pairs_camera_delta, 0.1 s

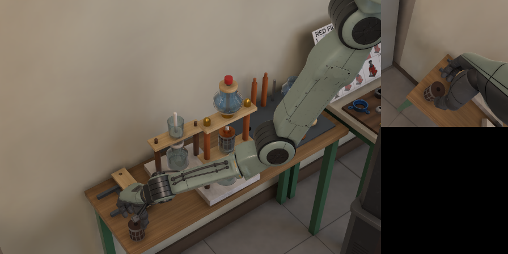R -176 291 1769, 2 73 69, -71 -47 52, 57, tips 19 18 149, 31 94 150, 8 94 150, -13 48 80. Base. Camera 1509, -2 -73 -68

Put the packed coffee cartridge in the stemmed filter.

position x=+0 y=+8 z=+8 rotation rx=-0.3 ry=+0.2 rz=+0.2 grip=-1 thumb thumb_x=+0 thumb_y=-1 thumb_z=+0 index index_x=+0 index_y=+0 index_z=+0 middle middle_x=+0 middle_y=+0 middle_z=+0 ring ring_x=+0 ring_y=+0 ring_z=+0 | base forward=+0 left=+0 turn_left=+0.0
